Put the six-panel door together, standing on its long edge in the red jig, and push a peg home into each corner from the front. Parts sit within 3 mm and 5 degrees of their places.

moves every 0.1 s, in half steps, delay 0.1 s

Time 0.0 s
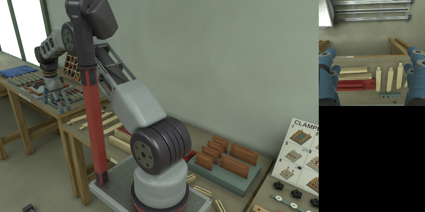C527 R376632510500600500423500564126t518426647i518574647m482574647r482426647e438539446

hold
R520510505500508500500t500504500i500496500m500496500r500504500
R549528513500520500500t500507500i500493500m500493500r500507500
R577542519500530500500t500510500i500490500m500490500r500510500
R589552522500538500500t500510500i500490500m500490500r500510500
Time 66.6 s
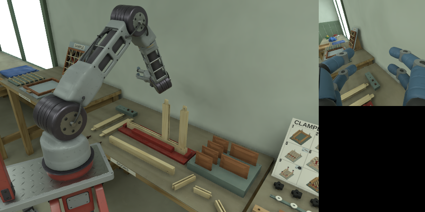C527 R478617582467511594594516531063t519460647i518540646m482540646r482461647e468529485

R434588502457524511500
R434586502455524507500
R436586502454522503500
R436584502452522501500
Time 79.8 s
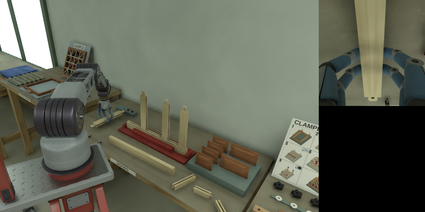C527 R410705607499600503576502435033t519475646i518524646m482524646r482475646e414597524

R528448476532504508500
R534456470540506507500
R538462465546510501500
R541464463549510493500
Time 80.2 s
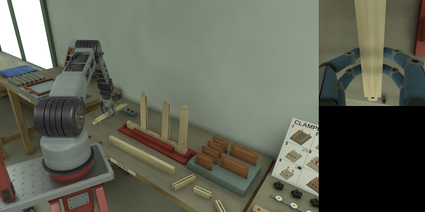C527 R418694602496595532573525436033t519476646i518524646m482524646r482475646e420563519

R536466464545510487500
R534468468541508483500
R536470468540508477500
R540468467540510469500
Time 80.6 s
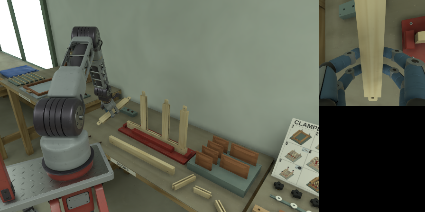C527 R426686595509580560573536441033t519476646i518524646m482524646r482475646e419552515

R540466467541510463500
R540464467539510457500
R538464469537510452500
R538466471533512450500
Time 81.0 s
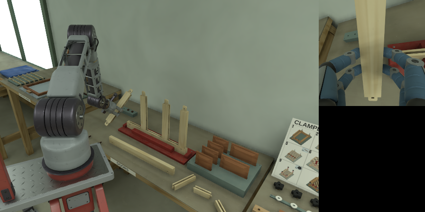C527 R435678589534554577578529445033t519476646i518524646m482524646r482475646e414553515

R536468470532512448500
R536468472530514448500
R538472475528514448500
R545480489523516449500
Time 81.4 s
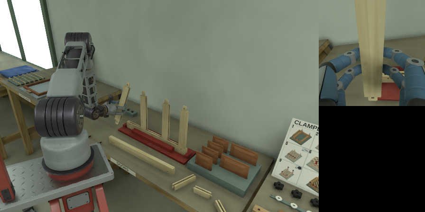C527 R443670582555521581581510442033t519476646i518524646m482524646r482475646e410564519

R550490503521518455500
R547502523514512473500
R538512533
R522510526
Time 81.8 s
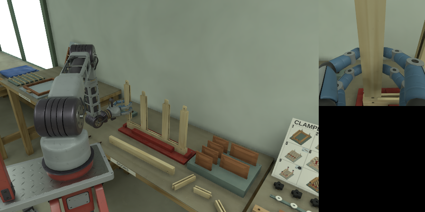C527 R453669586564500577577499436033t519476646i518524646m482524646r482475646e413576522

R507506509500500500500
hold
hold
R500504502500496500500
R500508502500494500500
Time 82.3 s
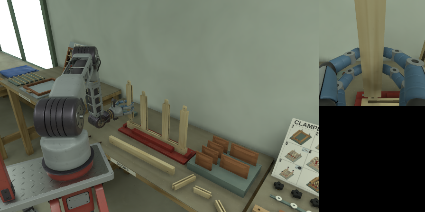C527 R454670587564500577577499436033t519476646i518524646m482524646r482475646e415577523

R500516500
R500522500
R500528500
R500530500
